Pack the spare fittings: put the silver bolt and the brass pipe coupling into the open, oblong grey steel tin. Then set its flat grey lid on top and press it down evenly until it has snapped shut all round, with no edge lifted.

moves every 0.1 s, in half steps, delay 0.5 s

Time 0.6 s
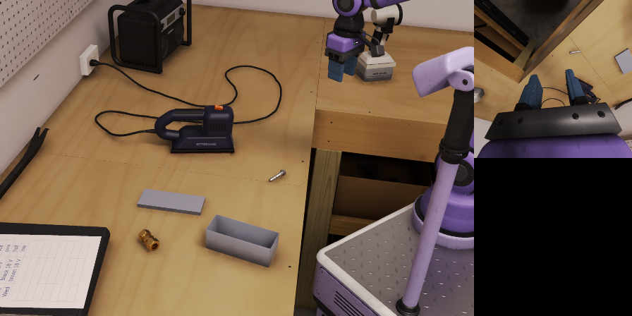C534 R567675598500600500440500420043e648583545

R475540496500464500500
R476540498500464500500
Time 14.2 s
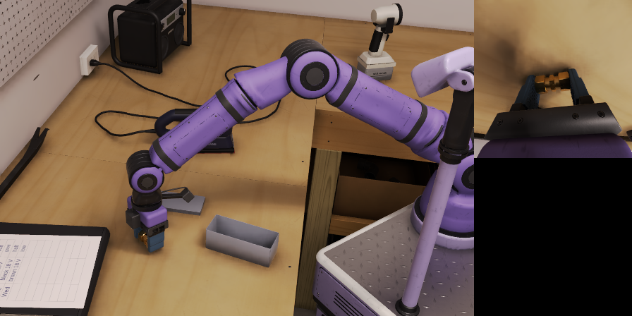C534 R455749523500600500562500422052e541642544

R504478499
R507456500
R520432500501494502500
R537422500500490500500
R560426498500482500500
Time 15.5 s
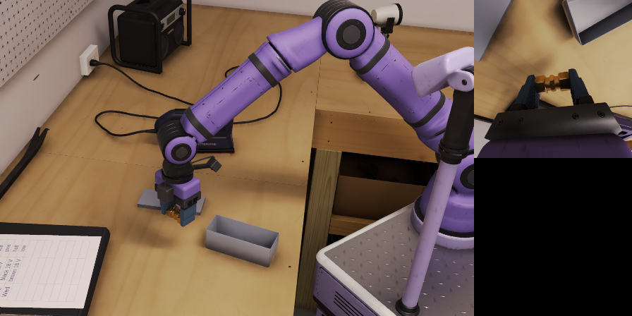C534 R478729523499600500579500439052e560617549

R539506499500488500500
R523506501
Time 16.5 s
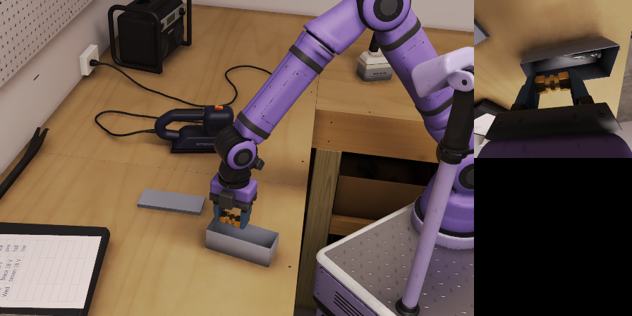C534 R504731523500600500593500462052e572606551

R502550499
R503540498
R502526499
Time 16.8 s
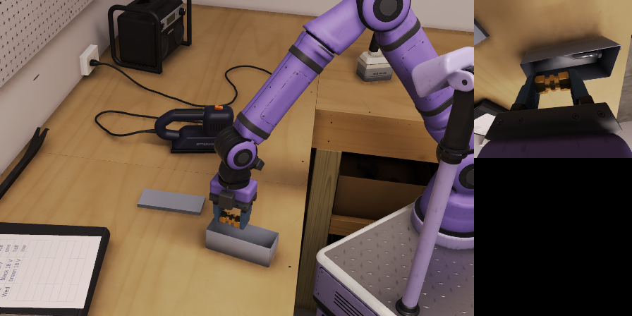C534 R504734523500600500593500462052e570608550

R503514500500502500510
R503504500501502502507
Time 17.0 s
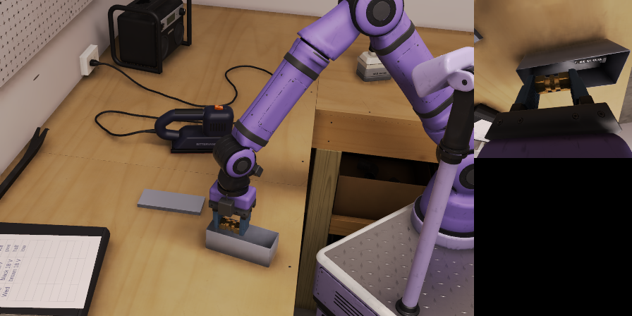C534 R503741523500600501593500463052e566611550

hold
hold
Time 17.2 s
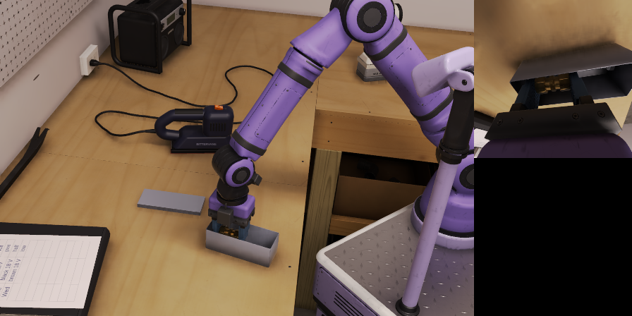C534 R503745523500600501593500463052e563613549

hold
hold
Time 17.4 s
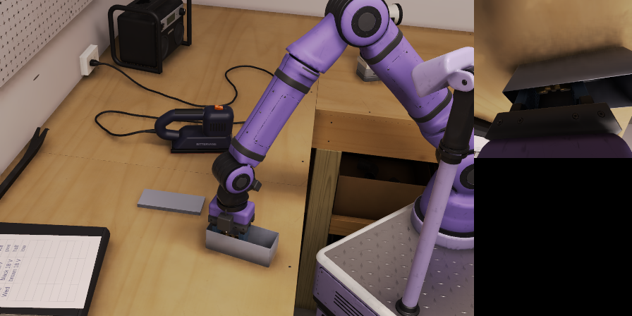C534 R503748523500600501593500462062e562615549

R503476498
R503454498
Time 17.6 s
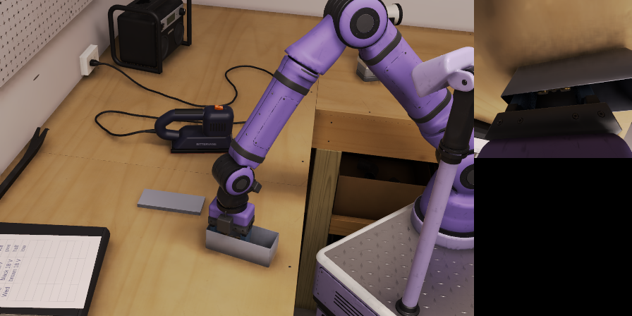C534 R503748523500600501593501462059e562614548

R502430499
R499420506500504500500
R492438516500516500500
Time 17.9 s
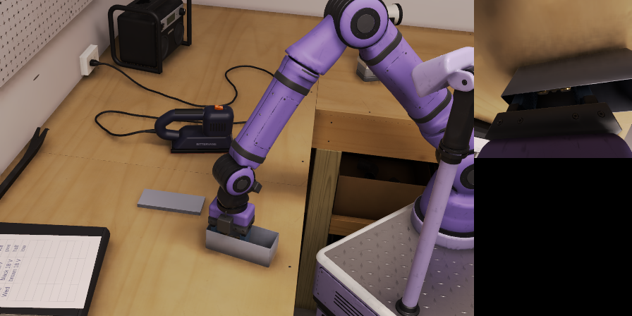C534 R504748523500600501593501462059e562614548

R484466526500530500528
R479484532500534500500
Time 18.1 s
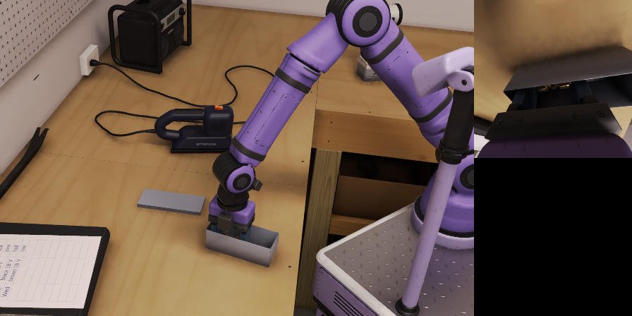C534 R504743523500600501593501462059e565612549

R479492532500536500500
R480498534500536500500
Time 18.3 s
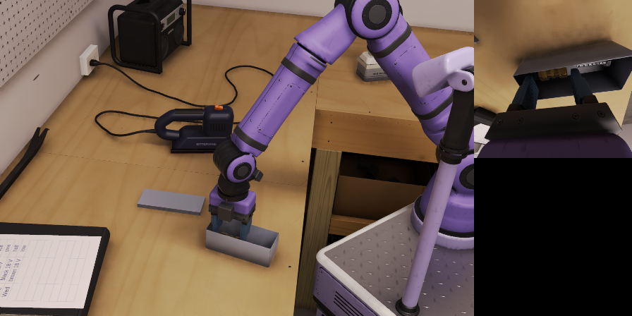C534 R503735524500600501592501461059e570608550

R481498531500536500500
R480500534500536500500
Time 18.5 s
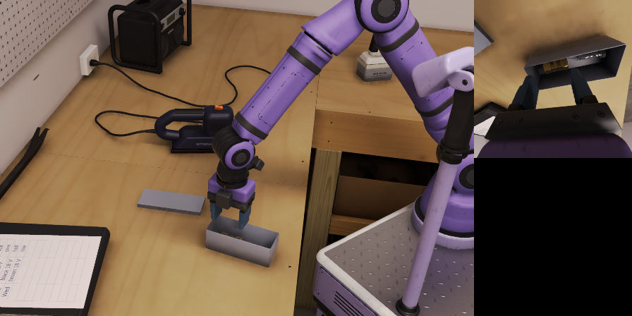C534 R501731528500600501586501448079e572607551

R479502532500536500500
R480504534500536500500
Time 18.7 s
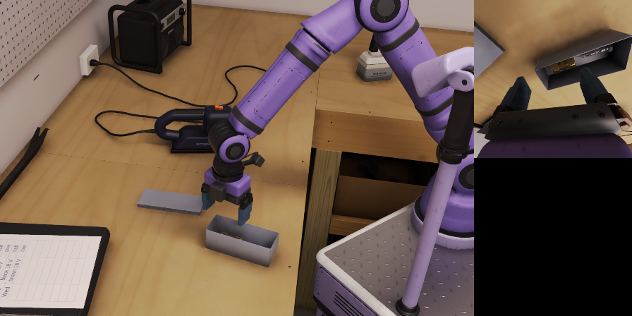C534 R498730531500600501578501437087e571607552

R481502531500536500500
R480502534501536502500
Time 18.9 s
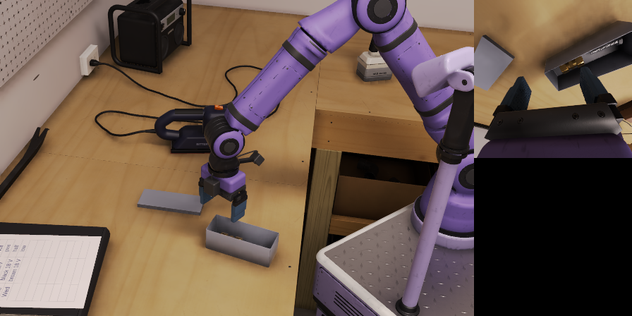C534 R496730534500600501571501430087e570608552

R481502531501536502500
R481504531500536500500
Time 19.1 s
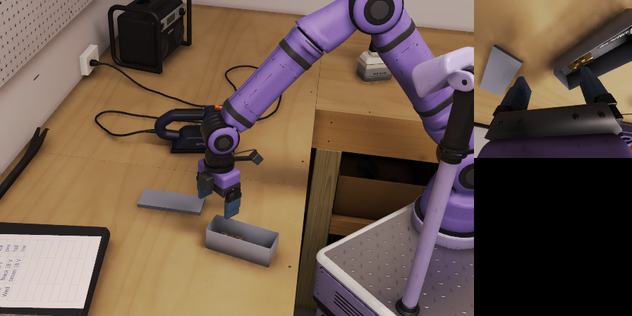C534 R494731538500600501561500420087e569609553

R481506531500536500500
R480504534500536500500
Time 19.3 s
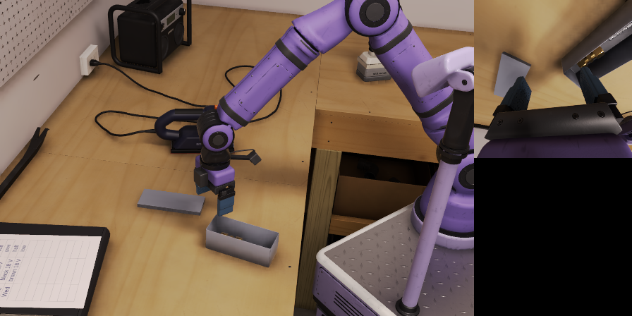C534 R492731542501600501549500413087e568610553

R480506534500534500500e485514496
R479508532501534502500
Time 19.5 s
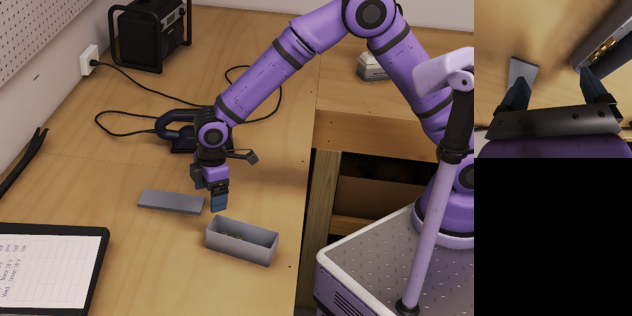C534 R489732546500600501533501406087e567611553

R481508531501534502500
R484508526500530500500
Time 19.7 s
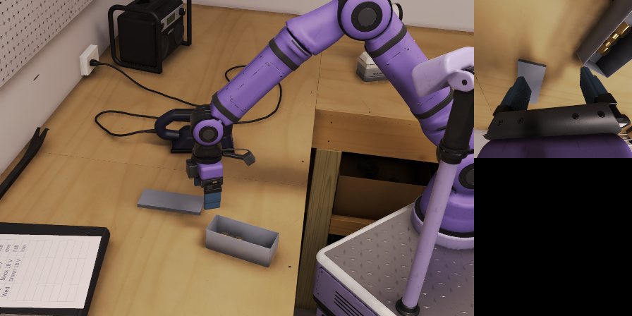C534 R486733550500600501520501402087e565612554

R488510521500524500500
R494508512500514500500
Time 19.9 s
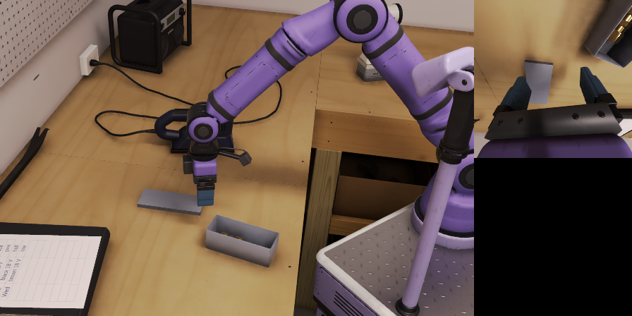C534 R484733553500600501510501400087e563614553

R498506504500506500500
R501504502
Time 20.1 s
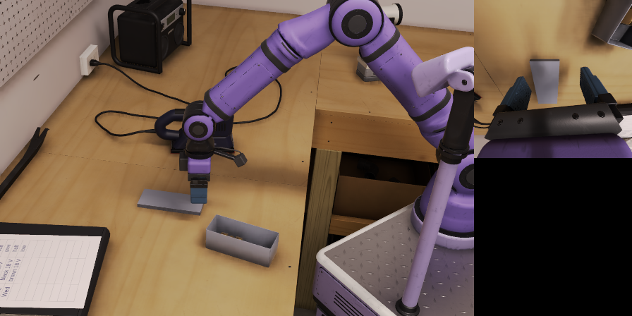C534 R482734557500600501497501400087e561615553

hold
hold
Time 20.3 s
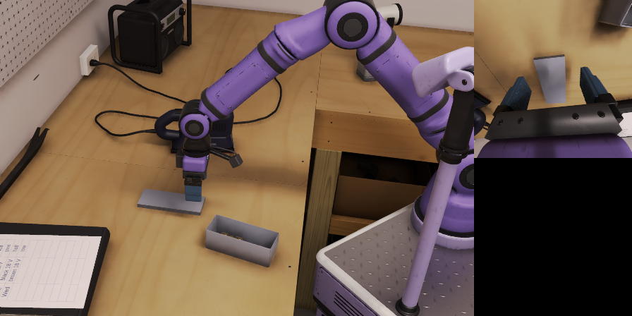C534 R480736559500600501487501401087e560617554

hold
R487506502
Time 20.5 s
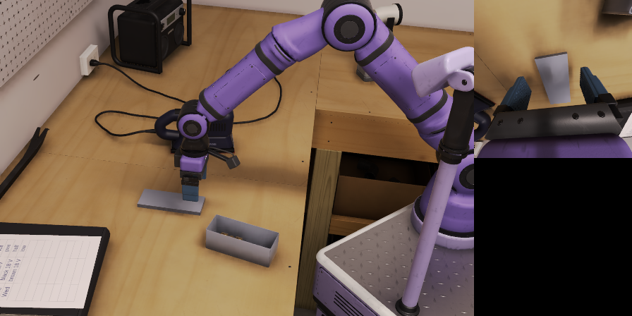C534 R480737560500600501484501401087e559618554

R469518505
R453528507
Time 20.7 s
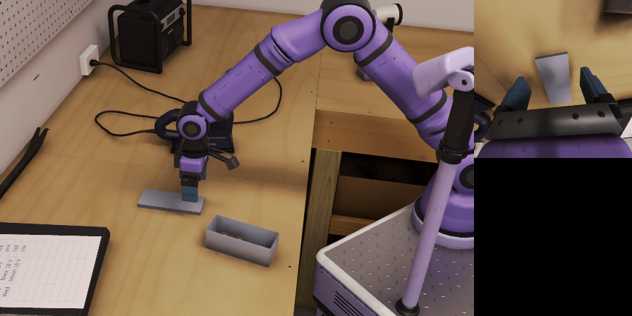C534 R480737560500600501484501401087e559618554

R446532507
R453532507500500503500
R466528505
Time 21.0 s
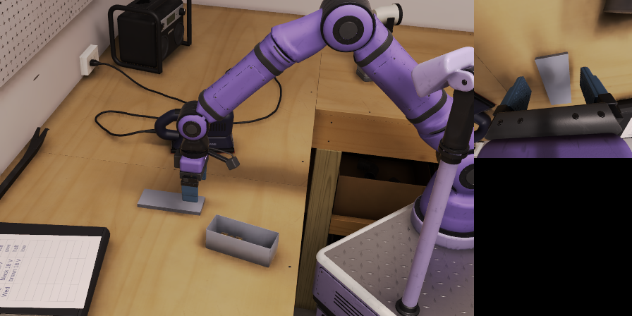C534 R478738561500600501485501401087e558619554

R482522503
R493518500
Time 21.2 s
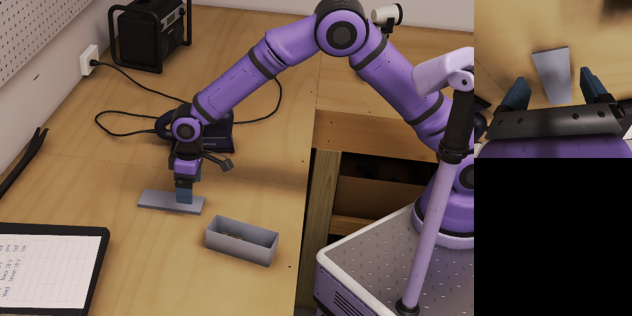C534 R472742561501600501485501401087e554623554

R500512500
R502506499
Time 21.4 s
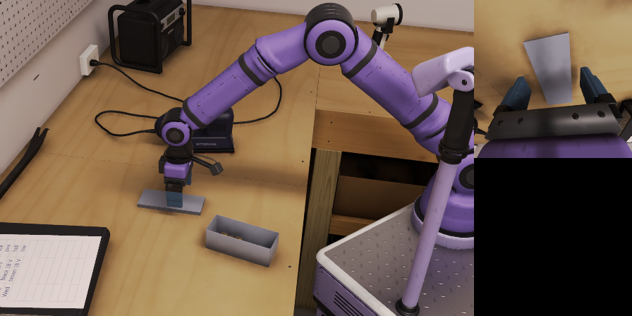C534 R467746562500600501485501401087e550629555

R502502499
hold
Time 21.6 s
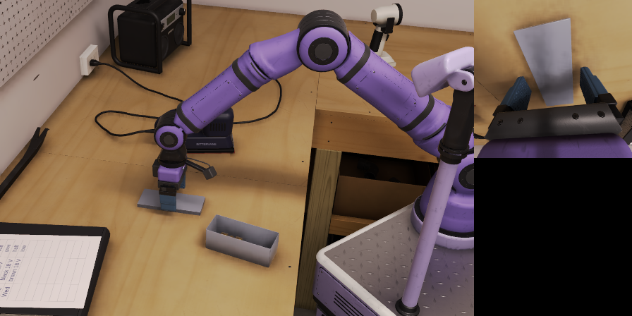C534 R465748563500600501485501401087e547632556

R503498500500500500460
R503496500500500500460
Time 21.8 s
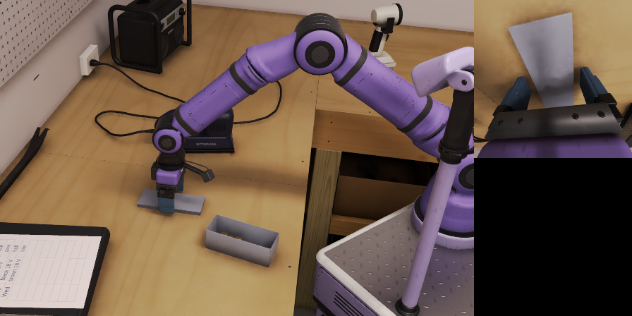C534 R465750563500600501485501401087e547633556

R502496499500500500460
R502496499500500500460
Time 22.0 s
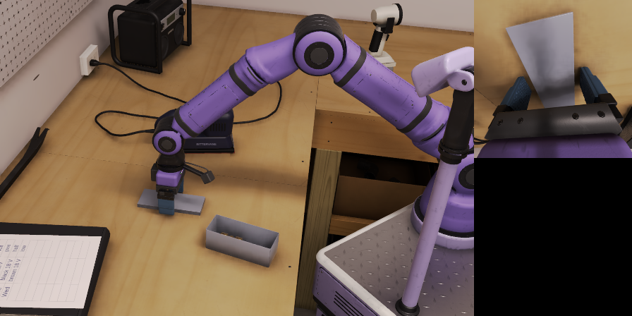C534 R465750563500600501485501401087e546633556

R502498499500500500490
R503498500500500500490
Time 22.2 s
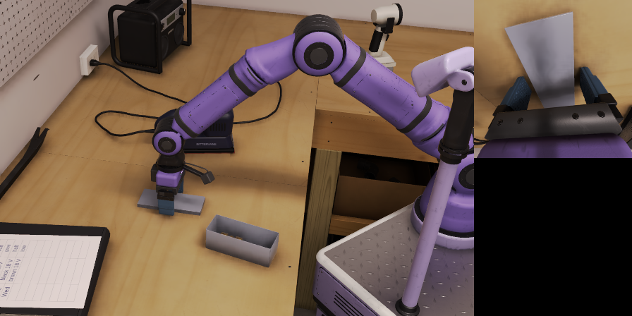C534 R465750563500600501485501401083e546633556

R502498499500500500490
hold
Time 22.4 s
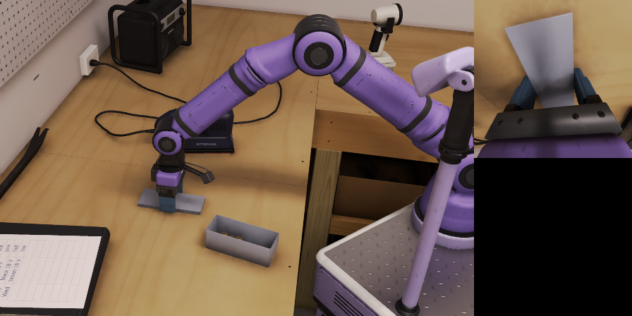C534 R465750563500600501485501401065e546633556

hold
R504496499
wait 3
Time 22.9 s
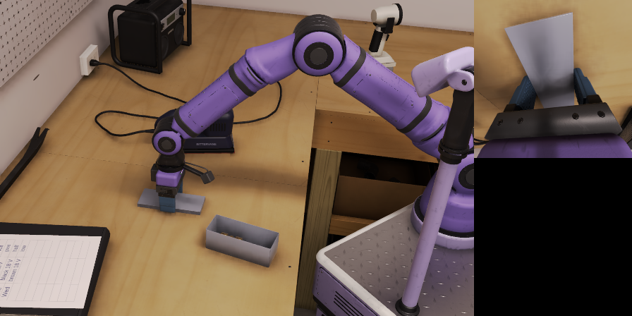C534 R465750563500600501485501401065e546633556

R502478499
R505456496
R515432487500502500500
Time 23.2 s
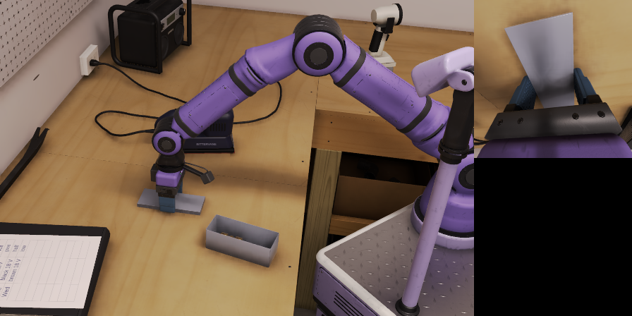C534 R465750563500600501485501401065e546633556

R528420474502504499500
R547426459503506498500
R560448444503508498500
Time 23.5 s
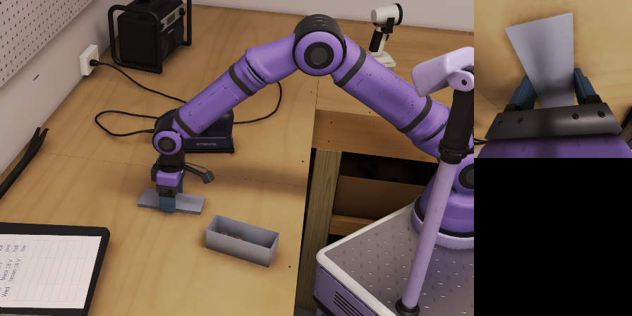C534 R465749563500600501485501401065e547632556

R571468434503510498500
R574482432503510498500
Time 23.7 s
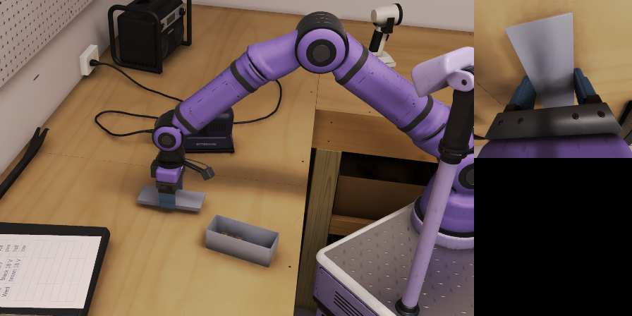C534 R466742561500600501484501401065e550628555

R576492430502510496500
R576496428502512496500
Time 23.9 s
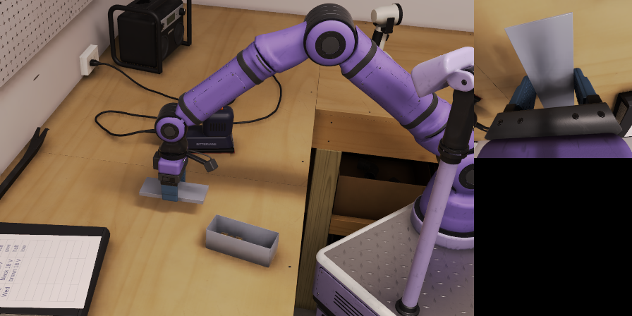C534 R471734557501600502482502402065e555622552

R576498430503512498500
R576498430503510498500e542474452
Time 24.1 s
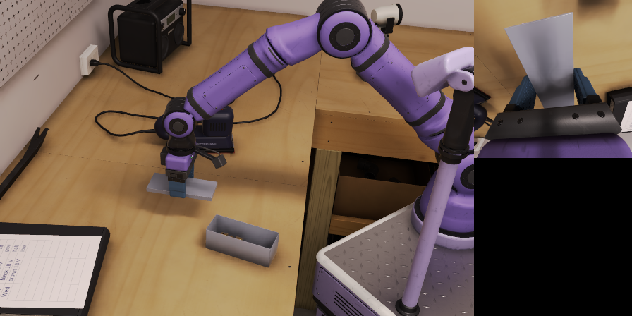C534 R476730552501600502479502402065e561616547

R571500434503510498500
R561502441503510498500
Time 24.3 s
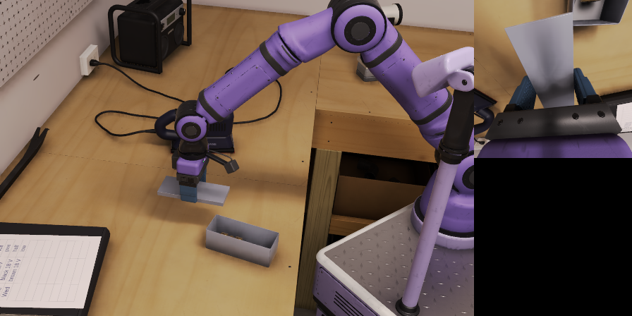C534 R486729543502600503474504403065e566612543

R545504457503506498500
R533506471502504499500
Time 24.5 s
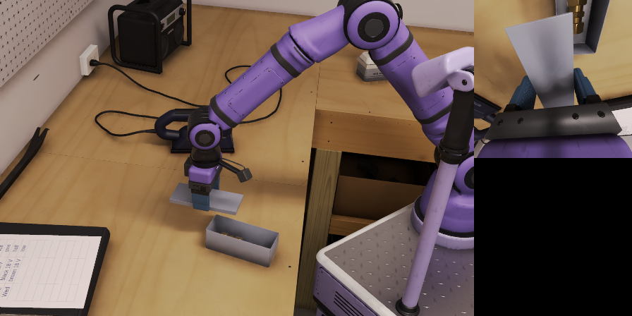C534 R494729535503600504470505405065e570609538

R518506484
R509506491
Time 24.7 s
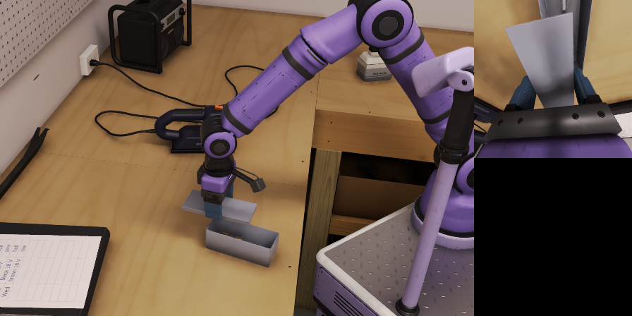C534 R500729529504600505467506406065e574606533

hold
hold
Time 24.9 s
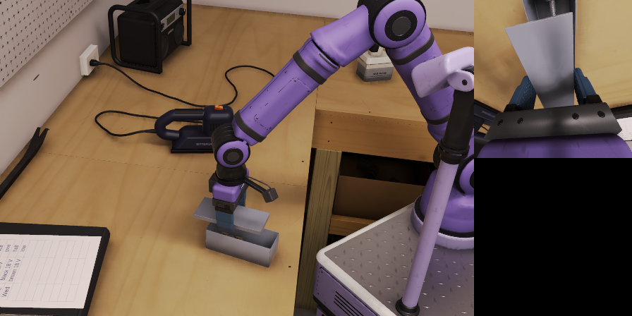C534 R507730523505600507464508407065e577605530

hold
R503506500
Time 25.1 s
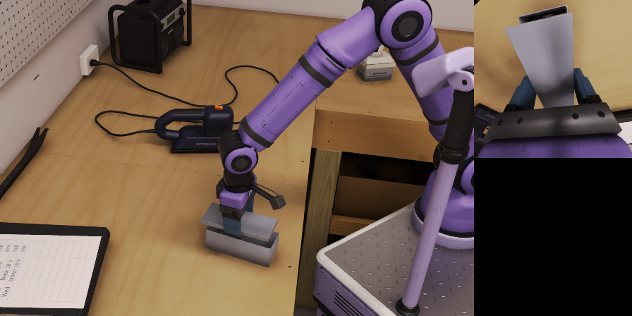C534 R509731521505600507463508407065e577605529

R503516500
R502516499
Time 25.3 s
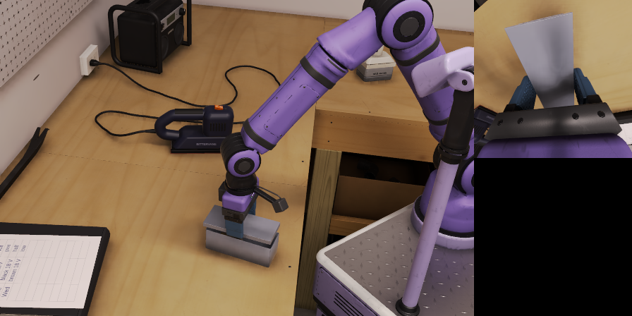C534 R509732520505600506463508407065e577605529

R502510499
R508504501
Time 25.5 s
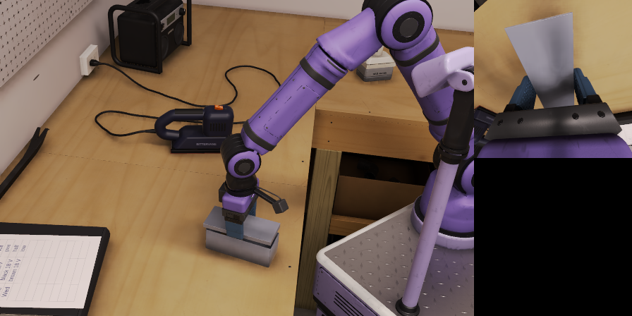C534 R509732520505600506463508407065e577605529

R514500505
R512498503
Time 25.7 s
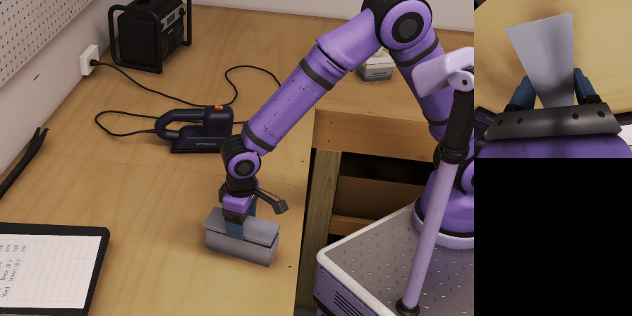C534 R509734520505600506463508407065e576606529

R507500500497500502500
R504502499495500504500
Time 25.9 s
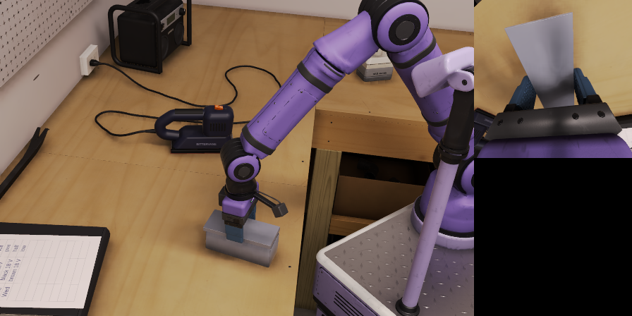C534 R509735521505600506463508407065e575606528

R504502502495500506500
R503504500495500506500
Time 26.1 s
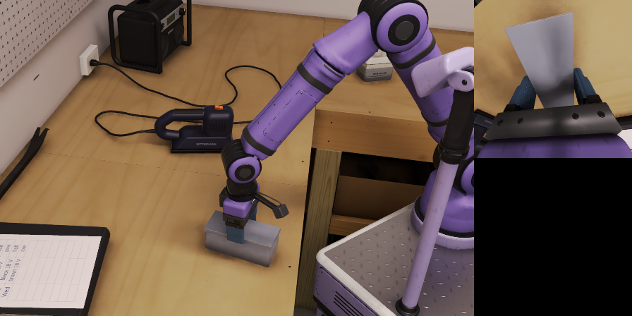C534 R510735521505600506463508407065e576606529

R503506500495500506500
hold
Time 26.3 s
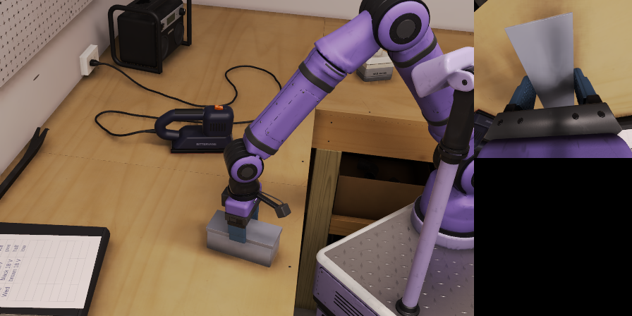C534 R511735521504600505463507407065e576606529

hold
hold
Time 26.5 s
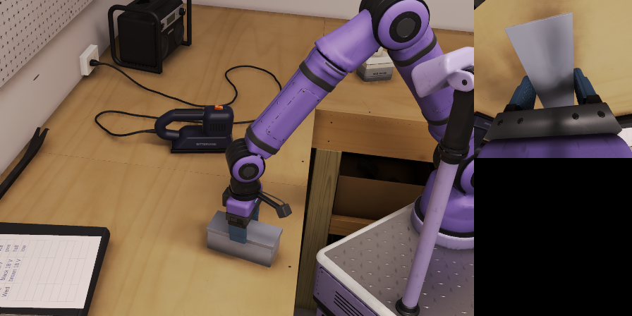C534 R511736521501600503463503407065e576605530

R502502499
R502506499
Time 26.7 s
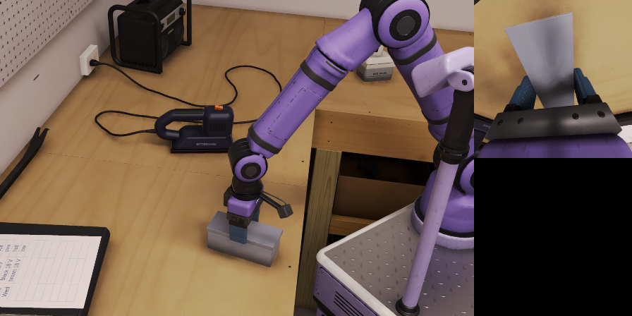C534 R511737522499600501463501407065e576605531

R502508499
R502512499
